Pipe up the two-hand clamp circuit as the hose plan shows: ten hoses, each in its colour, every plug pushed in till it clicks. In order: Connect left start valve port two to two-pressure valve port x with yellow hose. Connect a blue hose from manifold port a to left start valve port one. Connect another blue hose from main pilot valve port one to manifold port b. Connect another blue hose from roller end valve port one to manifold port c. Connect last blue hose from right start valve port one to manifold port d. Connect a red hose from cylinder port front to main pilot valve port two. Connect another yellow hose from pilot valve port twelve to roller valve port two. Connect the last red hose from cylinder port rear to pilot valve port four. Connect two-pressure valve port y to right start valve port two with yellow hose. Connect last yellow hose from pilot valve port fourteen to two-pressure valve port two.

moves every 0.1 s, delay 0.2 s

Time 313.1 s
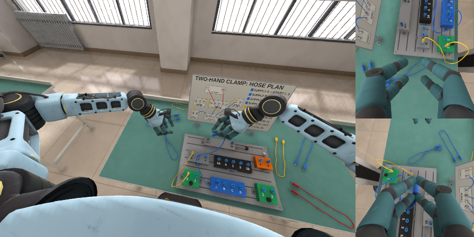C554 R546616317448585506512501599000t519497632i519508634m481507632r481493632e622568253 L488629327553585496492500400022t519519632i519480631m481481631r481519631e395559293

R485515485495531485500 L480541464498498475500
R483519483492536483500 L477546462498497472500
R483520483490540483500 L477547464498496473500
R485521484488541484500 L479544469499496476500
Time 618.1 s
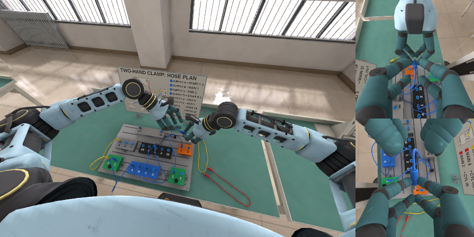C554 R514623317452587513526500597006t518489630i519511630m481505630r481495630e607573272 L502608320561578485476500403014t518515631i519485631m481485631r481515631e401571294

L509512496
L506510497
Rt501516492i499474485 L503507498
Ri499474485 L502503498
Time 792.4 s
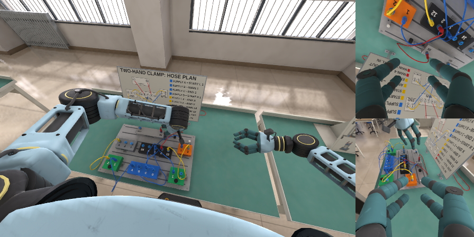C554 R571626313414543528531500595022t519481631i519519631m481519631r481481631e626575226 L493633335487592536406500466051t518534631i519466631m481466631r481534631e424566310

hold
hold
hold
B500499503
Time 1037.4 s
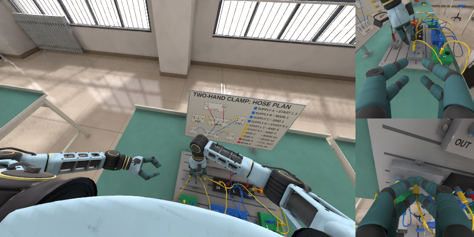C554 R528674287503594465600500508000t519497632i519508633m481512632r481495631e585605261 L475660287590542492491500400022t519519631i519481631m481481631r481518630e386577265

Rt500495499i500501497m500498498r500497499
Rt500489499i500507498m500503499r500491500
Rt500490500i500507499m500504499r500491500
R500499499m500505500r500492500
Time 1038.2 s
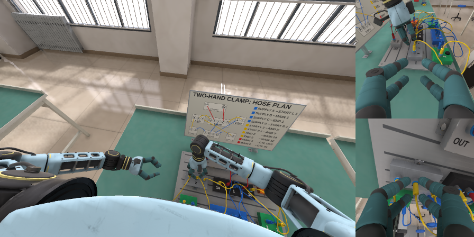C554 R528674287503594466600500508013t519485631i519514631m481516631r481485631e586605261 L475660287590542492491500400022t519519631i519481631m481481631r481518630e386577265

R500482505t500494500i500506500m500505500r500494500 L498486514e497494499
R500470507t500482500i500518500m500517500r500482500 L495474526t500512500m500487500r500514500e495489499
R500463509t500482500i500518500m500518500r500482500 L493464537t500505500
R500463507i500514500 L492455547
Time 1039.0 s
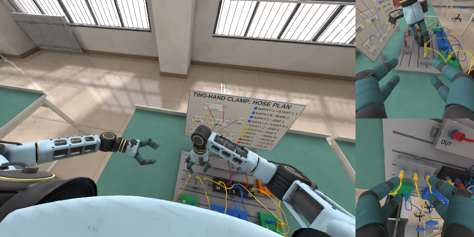C554 R528657291503594466600500508050t519466631i519533631m481533631r481467631e588601264 L471640308590542491490500400059t519538631i519462631m481463631r481538631e383568268

R506473502t500496500i500505500m500504500r500496500e511484513 L492453547
R512474503e515480512 L494464537
R519474504i500504500e521476510 L496474526
R534472506e531467507 L499486513
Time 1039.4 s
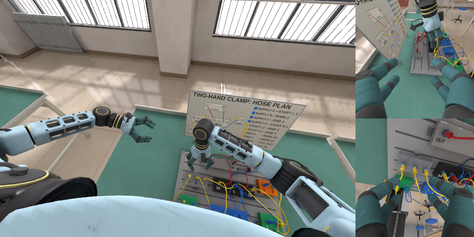C554 R529647292503594466600500508055t519465631i519535631m481535631r481465631e592596268 L467622327590543491490500400060t519538631i519462631m481462631r481538631e384566272

R549470509t500499500e540459502 L500493505
R562467511e544459493
R568466512e542460486
R566468512e536462484
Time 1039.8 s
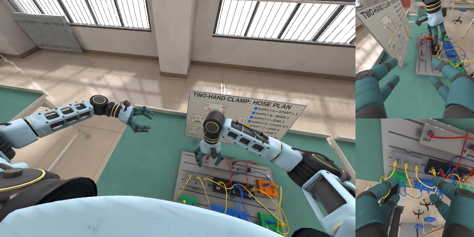C554 R542637295503594466600500508059t519462631i519538631m481537631r481463631e605583268 L466618332590542491490500400060t519538631i519462631m481462631r481538631e385566273

R560471511e528468484 L501500498
R547477509
R533484506
R518491503
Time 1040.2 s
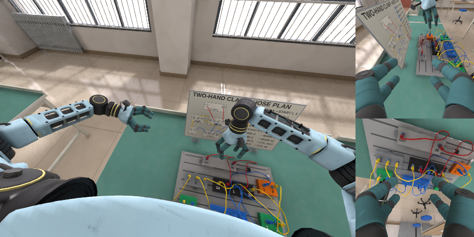C554 R566625300502594466600500508060t519462631i519538631m481537631r481463631e616571262 L466617332590542491490500400060t519538631i519462631m481462631r481538631e384566273

hold
hold
hold
hold
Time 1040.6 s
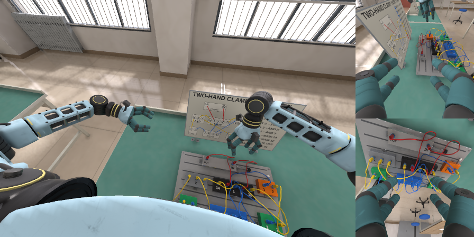C554 R570622301503594465600500508060t519462631i519538631m481537631r481463631e618570261 L466617332590542491491500400060t519538631i519462631m481462631r481538631e384566273

hold
hold
hold
hold
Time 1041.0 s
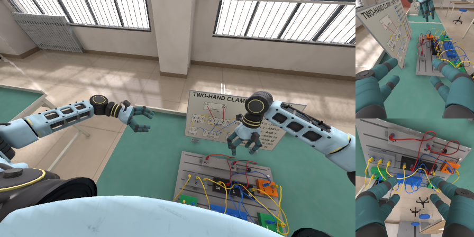C554 R570622301503594465600500508060t519462631i519538631m481537631r481463631e618570261 L466617332590542491491500400060t519538631i519462631m481462631r481538631e384566273

hold
hold
hold
hold
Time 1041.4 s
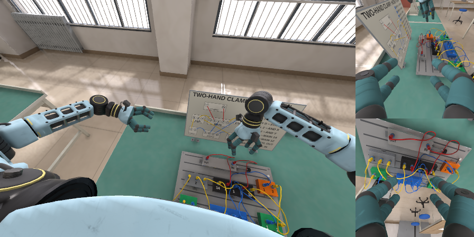C554 R570622301503594465600500508060t519462631i519538631m481537631r481463631e618570261 L466617332590542491491500400060t519538631i519462631m481462631r481538631e384566273

done
